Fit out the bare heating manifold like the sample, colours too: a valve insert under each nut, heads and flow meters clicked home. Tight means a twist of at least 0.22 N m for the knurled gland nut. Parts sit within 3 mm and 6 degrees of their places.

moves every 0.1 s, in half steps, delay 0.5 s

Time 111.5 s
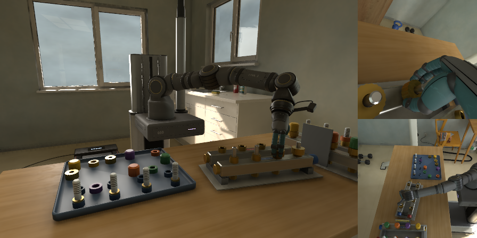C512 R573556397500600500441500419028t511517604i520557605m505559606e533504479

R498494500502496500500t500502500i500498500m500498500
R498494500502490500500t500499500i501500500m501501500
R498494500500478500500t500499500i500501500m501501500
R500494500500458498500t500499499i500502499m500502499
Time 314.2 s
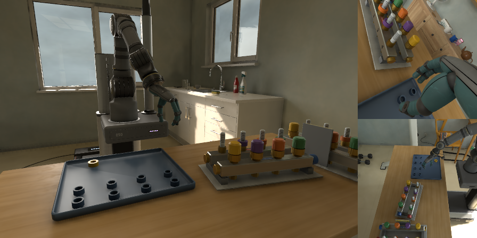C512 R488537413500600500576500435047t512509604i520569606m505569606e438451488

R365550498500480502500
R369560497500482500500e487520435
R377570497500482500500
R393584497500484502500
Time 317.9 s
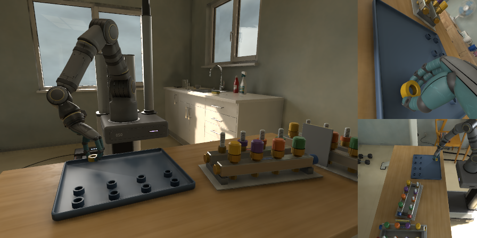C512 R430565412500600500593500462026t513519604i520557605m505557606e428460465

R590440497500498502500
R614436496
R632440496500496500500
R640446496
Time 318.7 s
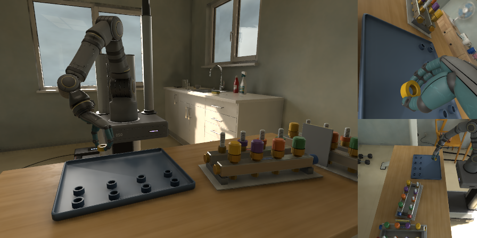C512 R441556411500600500593500463026t513518604i520557605m505557605e431456473

R648468497500496500500
R650472495
R650474495t501513497
R650476495500498498500i499493499m500494498
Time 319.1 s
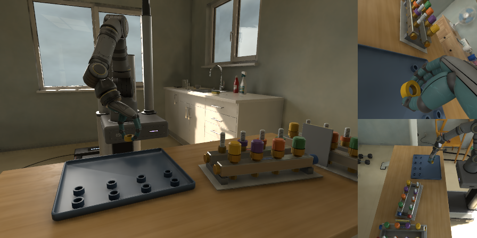C512 R467547411500600500593500464026t513518604i520557605m505557605e437453480

R650480497500496498500t501515497m500493498
R650482497i499492498
R646488497
R636494496498498498500
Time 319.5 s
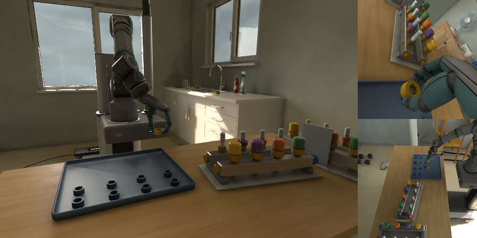C512 R491542410499600500594501466026t513518604i520557605m505557605e443455478

R610502497t501515496
R582510498
R548510497
hold
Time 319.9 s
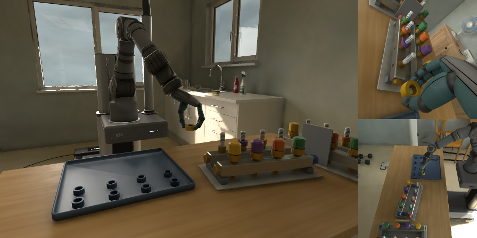C512 R515539409499600501595501468025t513519605i520556606m506557606e452459473

hold
hold
R498498500
hold
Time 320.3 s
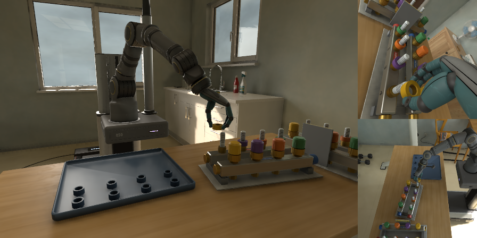C512 R532539409500600500595500468025t512519604i520556605m506556606e459463470

hold
hold
R496498498
hold
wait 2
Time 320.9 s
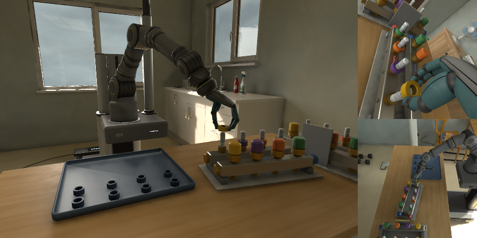C512 R534540409500600500595500468025t512519604i520556605m506556606e461465470

hold
R498506500
R498510498
R498518498
R498520498
R498526500
R498530500e510508495
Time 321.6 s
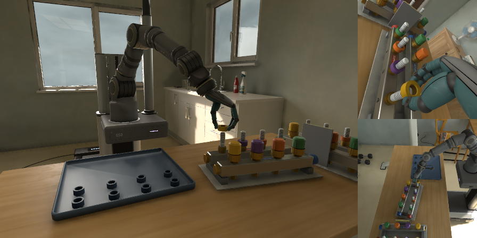C512 R534540409500600500595500468025t512519604i520556605m506556606e460465470

R498534500
R500536500
R498536498
R498534498
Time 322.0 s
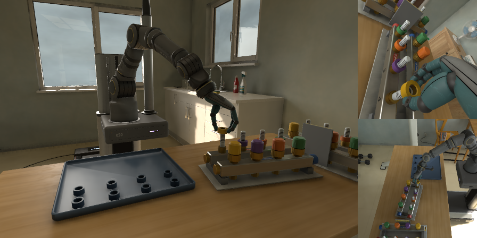C512 R534543409500600500595500468025t512519604i520556605m506556606e461465469

R498530498
R500522500
R500512500
hold
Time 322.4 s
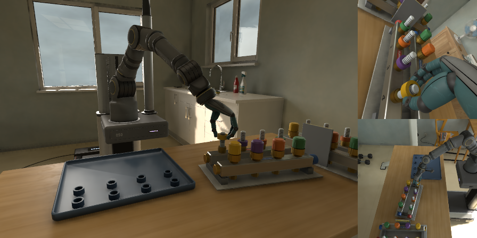C512 R534548409500600500595500468025t512519604i520556605m506557606e462467467

R498502498
hold
hold
R498500500t502511498i499494499m499494498
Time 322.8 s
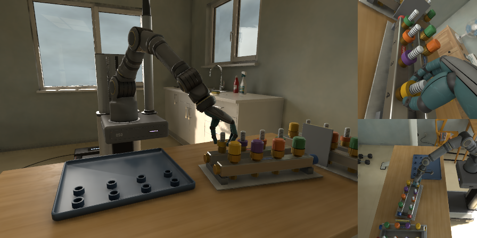C512 R534553409500600500595500468025t512519604i520556605m506557606e463468466

R498498500t501504500i500498500m500498500
Rt500499500i500501500m500501500
R498494498t500499500i500501500
R498470498t500498500i500502500m500502500
R498440500t500498500i500502500m500502500
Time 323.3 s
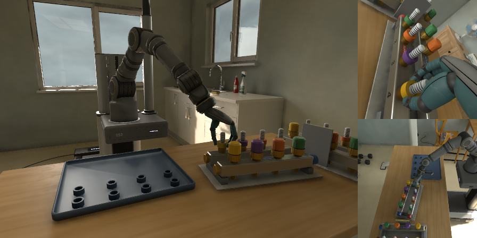C512 R534553409500600500595500468025t512519604i520556605m506557606e463469466

R496406502500510500500t500495500i500507500m500507500
R493384507500520500500t500490499i500511499m500512499
R483382514500532500500t500488500i500513500m500514500
R472390523502540500500t500492500
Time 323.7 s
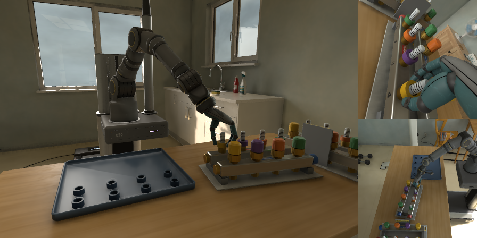C512 R534553409500600500595500468029t513517605i520558606m505558606e463468466

R456412537502546500500i500505500m500505500
R445430548500546500500
R441458552500540500500
R446482546500530500500
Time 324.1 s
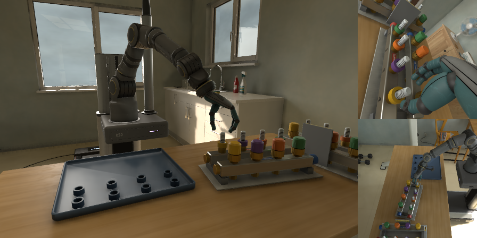C512 R533539409500600500593500463043t513511604i520566605m505567606e461464471

R463496530502518500500
hold
R492500505
hold
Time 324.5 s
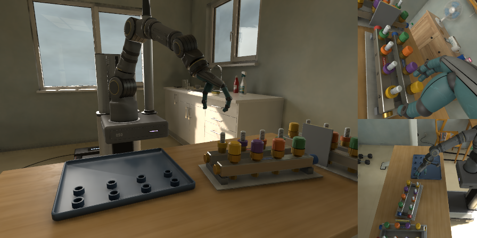C512 R527525415500600500581500442056t513505605i520573606m506574606e455456483

hold
hold
hold
hold
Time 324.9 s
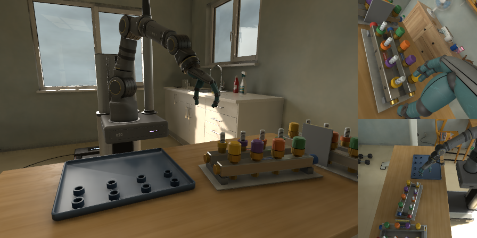C512 R521523421500600500574500433057t513504605i520573605m506574606e448453490

hold
hold
hold
hold
